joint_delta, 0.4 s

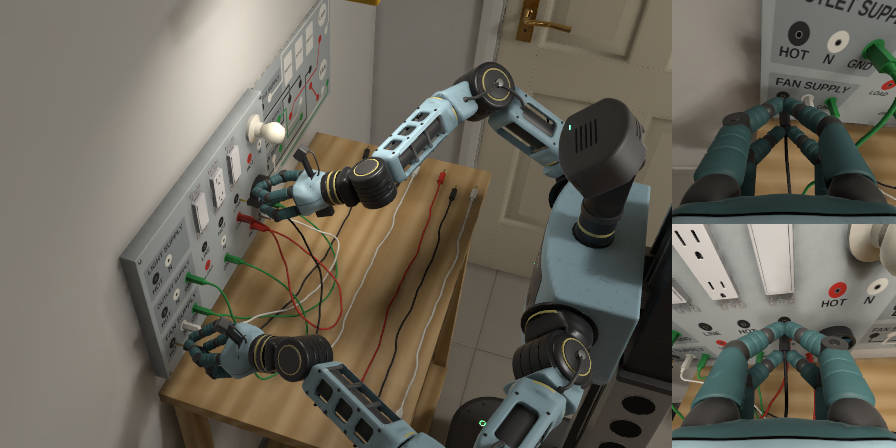R joints 127 1 -109 81 -118 66 5, 623 73 231, 91 4 -41, 0 -100 -9, 0, tips 19 -5 132, 19 7 132, -19 10 132, -19 -8 132. L joints 124 78 -121 108 -119 35 -37, 625 353 138, 89 -11 -45, -3 -98 17, 0, tips 19 5 132, 19 -6 133, -19 -6 132, -19 11 133. Torso joints 567. Base. Camera 174 963 1169, 23 -66 -71, -94 -33 0

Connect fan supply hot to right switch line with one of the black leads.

R490492497472499488485500t500504498i500493497m500490496r500509496 L488475501470507485500500t500492497i500513494m500510496r500489496
